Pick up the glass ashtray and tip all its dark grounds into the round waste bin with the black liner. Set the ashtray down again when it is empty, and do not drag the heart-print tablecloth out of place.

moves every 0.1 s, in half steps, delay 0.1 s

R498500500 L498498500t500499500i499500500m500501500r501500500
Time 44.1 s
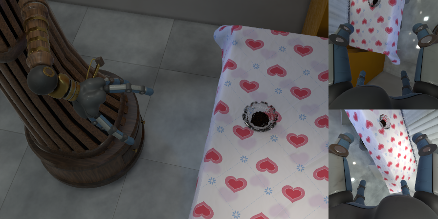C560 R446802426573568502512490401195t500390679i609500679m500609679r391500679e367751525 L510804568539579453418507443195t500610679i610500679m500390679r390500679e380764593

L502496486498496502500t500494500i494500500m500506500r506500500
L507494465495492503500t500488500i488500500m500512500r512500500
L515492444495488505500t500489500i488500500m500512500r512500500
L523488429493484507500t500491500i489500500m500511500r511500500
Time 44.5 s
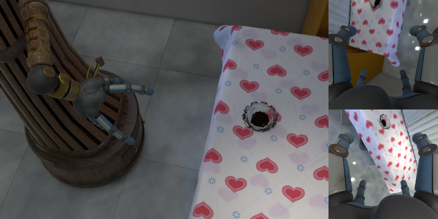C560 R446802427573568502512490401195t500390679i609500679m500609679r391500679e367751525 L512803563539579453420504439181t500600679i600500679m500400679r400500679e381764593

L528484411491480509500t500495500i489500500m500511500r511500500
L532482398488476510500t500495500i489500500m500511500r511500500
L532482392488474510500t500494500i489500500m500511500r511500500
L532482392488474510500t500493500i489500500m500511500r511500500
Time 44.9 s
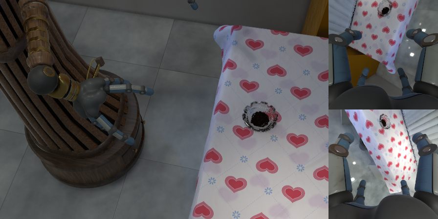C560 R446802426573568502512490401195t500390679i609500679m500609679r391500679e367751525 L519800542541579454432493427159t500592679i587500679m500413679r413500679e388764590

L533482390488476512500t500492500i489500500m500511500r511500500
L533482390486476512500t500492500i488500500m500512500r512500500
L532482392486474510500t500491500i488500500m500512500r512500500
L532480392488474510500t500491500i488500500m500512500r512500500
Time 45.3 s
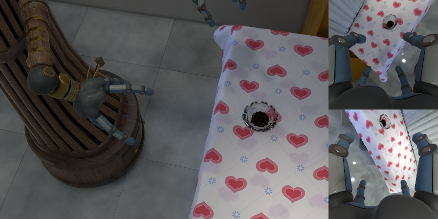C560 R446802426573568502512490401195t500390679i609500679m500609679r391500679e367750525 L527797518542579455449479417136t500582679i573500679m500427679r427500679e400763585

L532480392488474510500t500491500i488500500m500512500r512500500
L533480390486474510500t500491500i488500500m500512500r512500500
L534482392486474510500t500490500i488500500m500512500r512500500
L532482392488476510500t500488500i488500500m500512500r512500500
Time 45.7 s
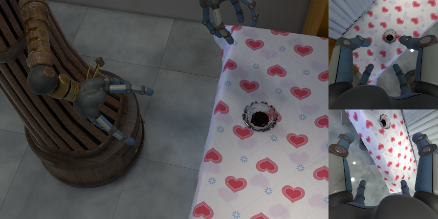C560 R446802426573568501512490401195t500390679i609500679m500609679r391500679e367750525 L535793494544578456469468411110t500570679i559500679m500441679r441500679e414760577

L531482400488478510500t500488500i487500500m500513500r513500500
L528484411489478508500t500488500i487500500m500513500r513500500
L523486429491482507500t500487500i487500500m500513500r513500500
L517488444493486505500t500487500i487500500m500513500r513500500
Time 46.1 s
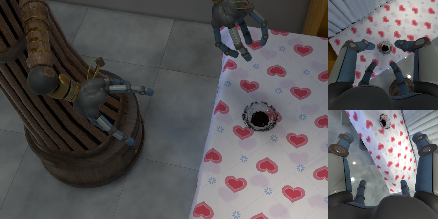C560 R446802426573568502512490401195t500390679i609500679m500609679r391500679e367750525 L543790472546578458487459410079t500555679i544500679m500456679r456500679e427754565

L509492467495492503500t500487500i494500500m500506500r506500500
L501496490t500487499i495500499m500505499r505500499
Lt500494499
Lt500493497i485500495m500515495r515500495
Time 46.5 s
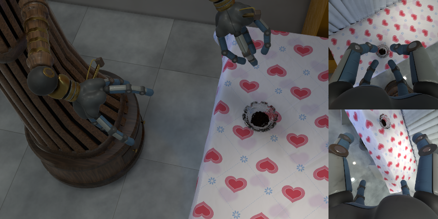C560 R446802426573568502512490401195t500390679i609500679m500609679r391500679e367750525 L545789466546579458493456410053t500538679i535500679m500465679r465500679e432750559

R498498502 Lt500498500i499500500m500501500r501500500
Lt500497501
Li506500502m500494502r494500502
Lt500498499i497500499m500503499r503500499
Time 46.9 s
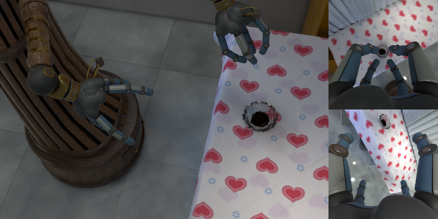C560 R446802426573568502512490401195t500390679i609500679m500609679r391500679e367750525 L545789466546578458493456410046t500535679i531500678m500469678r469500678e432750560

L497496504t500489495i482500492m500518492r518500492
Lt500500501i501500500m500499500r499500500
L498498502t500496500i497500499m500503499r503500499
Lt500505503i511500505m500489505r489500505
